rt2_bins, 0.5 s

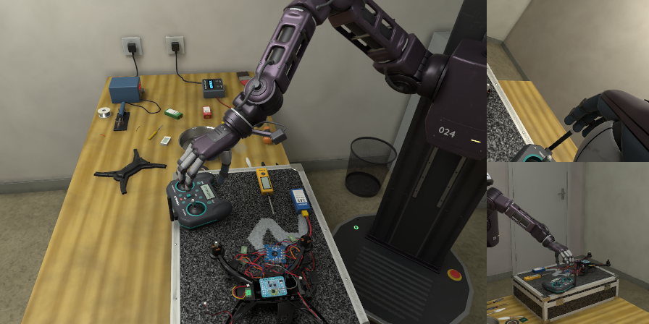R 606 -377 882, 25 -9 -96, 90 -34 27, 63, tips 13 2 104, 18 77 105, 3 78 105, -10 78 102, -24 78 91. Camera 988 -28 1345, -65 -44 -62, -58 81 3

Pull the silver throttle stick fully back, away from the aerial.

0 131 125 91 128 128 128 53 128 128 128 128 128 128 128 128 128 128 128 128 128 128 128
